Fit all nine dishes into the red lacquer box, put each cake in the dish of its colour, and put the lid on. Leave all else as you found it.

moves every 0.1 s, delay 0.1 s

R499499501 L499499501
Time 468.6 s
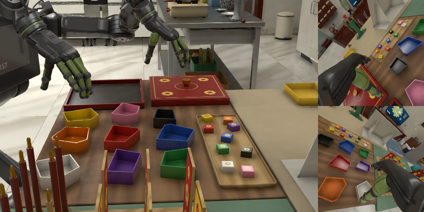C522 R446575466501600500594499467096t515488623i521606624m504606625r487607622l472604602e350513451 L504583548500600500405500532096t515512623i521394624m504394625r487393622l472396602e464569621

R499496501 L499497501
R499490501e500491500 L499490501e500491500
R500482501e501482500 L499482501e500483500
R500475501e501477500 L500475501e500477500
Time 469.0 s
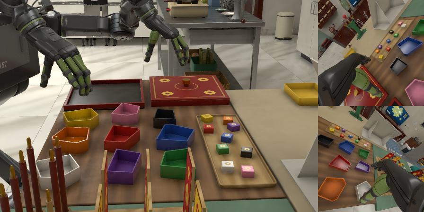C522 R446571467501600500594499467096t515488623i521606624m504606625r487607622l472604602e350509451 L504578548500600500405500532096t515512623i521394624m504394625r487393622l472396602e464565621

R499472501e500477501 L500472501e500476499
R499473501e499478501 L499473501e500476499
R499478501e501480500 L499479501e500480500
R499479501e501480500 L499480501e500480500
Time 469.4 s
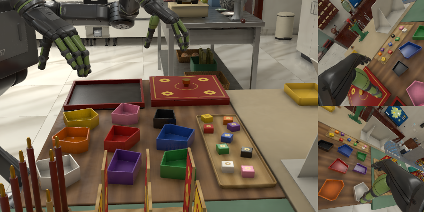C522 R446560467501600500594499467096t515488623i521606624m504606625r487607622l472604602e350500451 L504568548500600500405500532096t515512623i521394624m504394625r487393622l472396602e464555621

R499480501e501480500 L499479501e500480500
R499481501e501480500 L499480501e500481500
R499485501e502481499 L499485501e500484501
Re502489499 Le500491501
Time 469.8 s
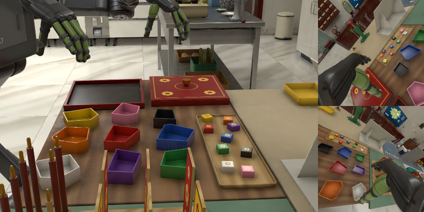C522 R446552467501600500594499467096t515488623i521606624m504606625r487607622l472604602e350491451 L504560548500600500405500532096t515512623i521394624m504394625r487393622l472396602e464547621

hold
L500500501
hold
hold
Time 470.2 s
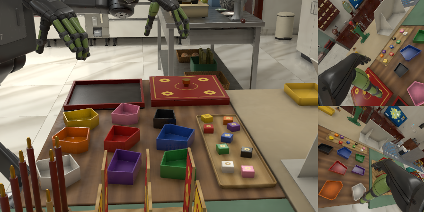C522 R446552466501600500594500467096t515488623i521606624m504606625r487607622l472604602e350490451 L505560548500600500405500532096t515512623i521394624m504394625r487393622l472396602e464547621

hold
B499499505
B498497515
B496495526
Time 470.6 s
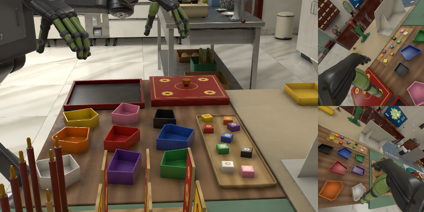C522 R447552468501600500595499469096t515488623i521606624m504606625r487607622l472604602e352490450 L504560550500600500405500530096t515512623i521394624m504394625r487393622l472396602e463547623

B495494536
B493492545
B492490554
B491488561
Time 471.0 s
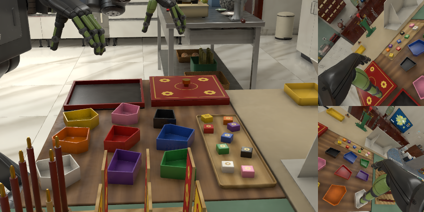C522 R455552478501600500598499481096t515488623i521606624m504606625r487607622l472604602e363490448 L501560567500600500402500518096t515512623i521394624m504394625r487393622l472396602e451547634

B490487567
B489486572
B489485577
B489485580
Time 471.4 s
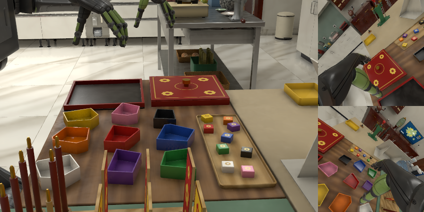C522 R466552496501600500600499503096t515488623i521606624m504606625r487607622l472604602e382490447 L492560593500600500400500496096t515512623i521394624m504394625r487393622l472396602e428547648

B489485580
B489485579
B489485578
B489486575
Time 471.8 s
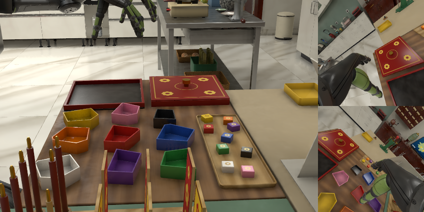C522 R473552520500600500596500527096t515488623i521606624m504606625r487607622l472604602e403490452 L475560620500600500404500473096t515512623i521394624m504394625r487393622l472396602e400547657

B490487570
B491488564
B492489556
B493491548
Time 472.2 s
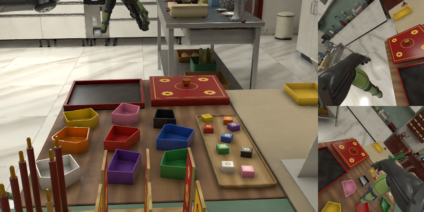C522 R474552539500600500589500545096t515488623i521606624m504606625r487607622l472604602e419490459 L457560638500600500411500454096t515512623i521394624m504394625r487393622l472396602e376547660

B494493540
B495495530
B497496519
B499498509
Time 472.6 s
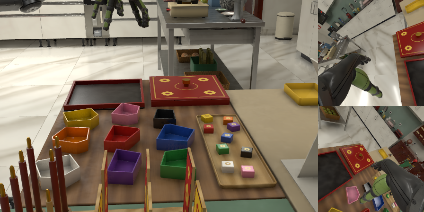C522 R473552548500600500585499553096t515488623i521606624m504606625r487607622l472604602e426490464 L447560645500600500416500446096t515512623i521394624m504394625r487393622l472396602e364547659

hold
hold
hold
hold
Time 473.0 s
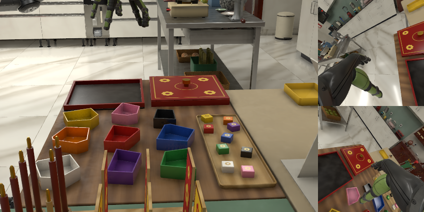C522 R474552549500600500584500554096t515488623i521606624m504606625r487607622l472604602e426490464 L447560645500600500416500446096t515512623i521394624m504394625r487393622l472396602e364547659

hold
hold
Ri501500500m501500500r500484501l500495502
Ri502500500r500456492l502471507
Rm502500500r502437465l506442492
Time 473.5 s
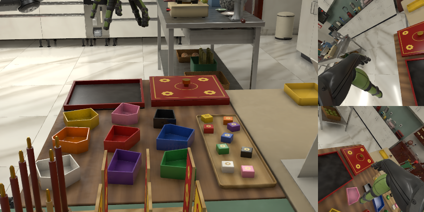C522 R473552549500600500584499554096t515488623i522605624m504606625r487598623l472601604e426490464 L446560645500600500416500446096t515512623i521394624m504394625r487393622l472396602e364547659

Ri502500500r503451448l507441464
Rr502477456l505465455
Rl501491468
Rr500500495l500500488
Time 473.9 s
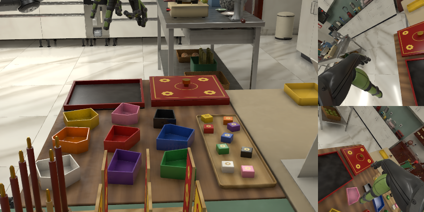C522 R473552549500600500584499554096t515488623i524605624m506606625r490540572l479538569e426490464 L446560645500600500416500446096t515512623i521394624m504394625r487393622l472396602e364547659

R499499500t500503501i500496501m500496500r500500496l501500494
R501500492499503501500t500512501i500485501m500488500 L494495504500503500500
R504502481499508502500m500488500 L487490509500507500500
R507510469499513503500t500513500i500489500m500488500 L475489516500512500500
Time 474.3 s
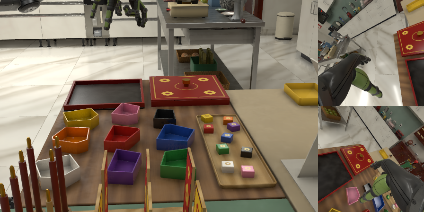C522 R474553546499600500586501551087t515495625i524595626m506599625r490540567l479539561e426491462 L445559646499600500414499449096t515512623i521394624m504394625r487393622l472396602e361546661

R508519461498516504500t500511500i500490500m500488500 L465493522500517500500
R506532465498515503500t500513500i500488500m500488500 L457497527500520499500
R504542475498511502500t500514500i500489500m500488500 L453499529500522500500
R502547483498508502500t500512500i500488500m500488500 L453499528500522500500
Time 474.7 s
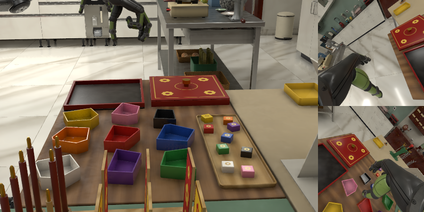C522 R478564532494600499595506531058t515510624i524581626m506584625r490540566l479539560e426496457 L430557656500600501404500472096t515512623i521394624m504394625r487393622l472396602e342550669

R502546486499507502500t500510500i500488500m500488500 L456500525500520500500
R503531473499512503500t500509500i500487500m500488500 L464499520500516500500
R506514454499520505500t500509500i500494500m500488500 L472499515500512500500
R506507444499525506500t500510500i500494500m500495500 L483498507500507500500
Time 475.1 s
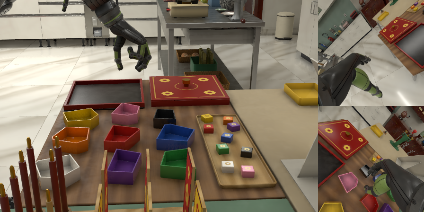C522 R479580521489599498598511515031t515522624i524567626m506570626r490540566l479539560e427502452 L412557666501600501400501499096t515512623i521394624m504394625r487393622l472396602e326551672

R504510444500526507500t500503500i500496500m500495500
R503518447500526507500t500504500m500497500e489511483
R502527451500525507500t500502499i500498499m500498499e494511488
R501536461501521506500t501510497i499495498m500495498r500501498l500501498e500515491
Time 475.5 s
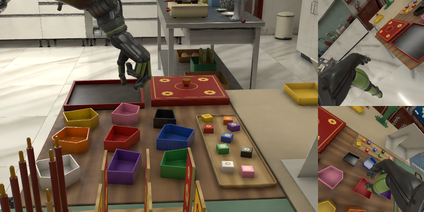C522 R481587498479598505595521478019t515528625i524562626m506563626r490540566l479539560e423508444 L410557667501600501400501503096t515512623i521394624m504394625r487393622l472396602e325551672

R500543472501516504500t500501500i500499500m500499500r500501500l500500499
R499540484500509502500t500506498i499497499m500496499r500501499l500500498 L499500500
R499531493500504501500t501510497i499495498m500495498r500500497l500500497
R499518498t500498501i500502500m500502500r500500501l500500501
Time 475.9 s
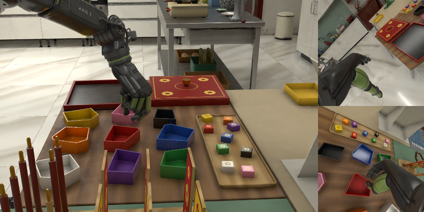C522 R482604488475596511587527460010t515534623i523559625m506560624r490541565l479539559e426517442 L410557667501600501400500503096t515512623i521394624m504394625r487393622l472396602e325552672

hold
Rt499492503i501505502r500500502l500500502
hold
Rm500500501
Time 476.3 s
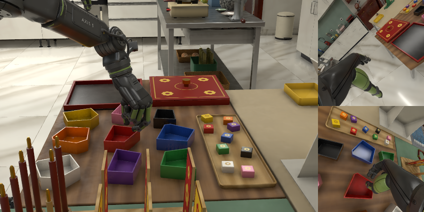C522 R482607488475596511587527459016t515532624i524562625m506562625r490540566l478539559e426518442 L410557667501600501400500503096t515512623i521394624m504394625r487393622l472396602e325551672

hold
hold
R499497500 L498498500
hold
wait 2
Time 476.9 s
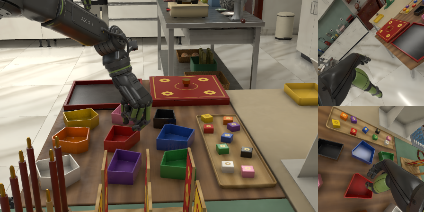C522 R482606488475596511587527459016t515531625i524562625m506562625r490540566l478539559e426517442 L410556667500600501400500503096t515512623i521394624m504394625r487393622l472396602e325551672

R500509499
R500518498500501500500
R500520499e506513500
R500518500t500506500i500495500m500495500
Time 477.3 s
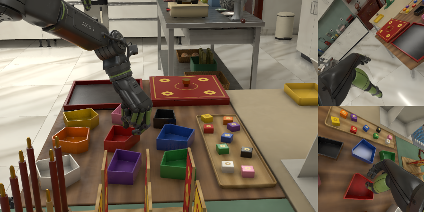C522 R482612487475596511587527458016t515531625i524562625m506562625r490540566l478539559e428522442 L410557667501600501400500503096t515512623i521394624m504394625r487393622l472396602e325551672

R499513500500500499500
R499508500i500495500m500494500
R499503500t500505500i500494500m500494500
Rt500505500i500495500m500495500
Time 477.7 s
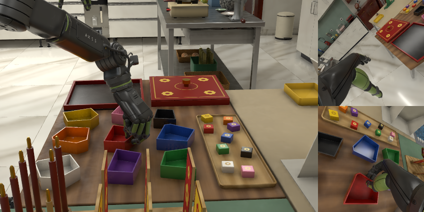C522 R482617487476596511587527458005t515537625i524557626m506557626r490540566l478539559e429525441 L410556667500600501400500503096t515512623i521394624m504394625r487393622l472396602e325551672

Rt500505500i500494500m500499500
Rt500505498i499498499m500498498
Rt501511496i499496498m500495497r500500498l501500498
Rt502517493i498493496m500492496r500500497
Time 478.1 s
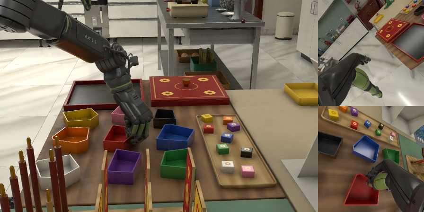C522 R482617487476596511587527458001t515538625i524554626m506554625r490540566l478539559e429525441 L409556667501600501400500503096t515512623i521394624m504394625r487393622l472396602e325551672

Rt502517493i498492496l501501497
R499499500t502518493i498491496m499491496r500500497
R499497500r500500497l501501498
R499488500i498491497l500500498
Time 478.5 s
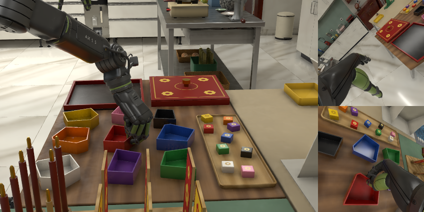C522 R482617487476596511587527458000t515540624i524553625m506553625r490540562l479540556e429525441 L410557667500600501400500503096t515512623i521394624m504394625r487393622l472396602e325551672

R500476501r500500497l500500498
R500467503500499500500
R500465507500496500500m500492496r500501497l500501498
R501471523500488500500e502486507
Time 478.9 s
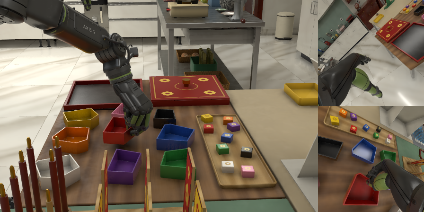C522 R482607488476596511587526459000t515540624i524553625m506553625r490540559l479540554e426517442 L410557667500600501400500503096t515512623i521394624m504394625r487393622l472396602e325551672

R502479540500479500500e512491514
R502489549500474501500i498492497r500501498l500501498e519491521
R501495552501472501500e522489528
R499497553501472500500
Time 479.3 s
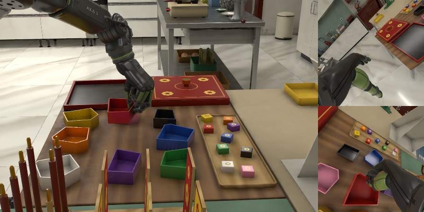C522 R483600505473596503596527489000t516539624i524553625m507553625r490542557l478541552e433513451 L410557667500600501400500503096t515512623i521394624m504394625r487393622l472396602e325551672

R497498553501472500500r499501499
R496499552501472500500
R496498551501471500500
R495498550501471500500
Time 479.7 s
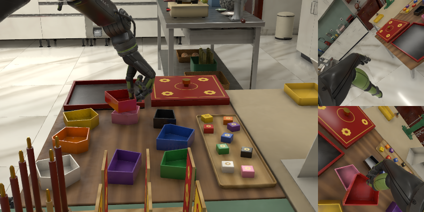C522 R481600528474596491592527529000t516539624i524553626m507553625r490542556l478542551e442509467 L410557667500600501400500503096t515512623i521394624m504394625r487393622l472396602e324551672

R494498550501472500500
R493499549501472500500
R492498547501472500500
R492498545501472500500
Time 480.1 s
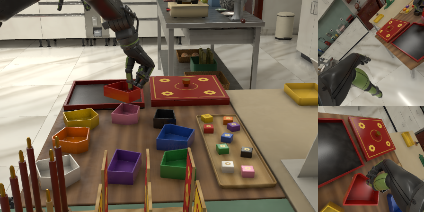C522 R479600549480596481571528565000t516539624i524553626m507553625r489542556l478542551e448509481 L410557667500600501400500503096t515512623i521394624m504394625r487393622l472396602e324551672

R491499544501472500500
R491501542501473500500
R491503538501474500500
R492507529501479500500
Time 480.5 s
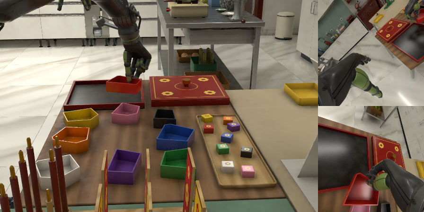C522 R475601568489596475539527588000t516539624i524553626m507553625r489542556l478542551e453515494 L409557667501600501400500503096t515512623i521394624m504394625r487393622l472396602e324551672

R494509519501486500500
R497506509501493500500
hold
hold
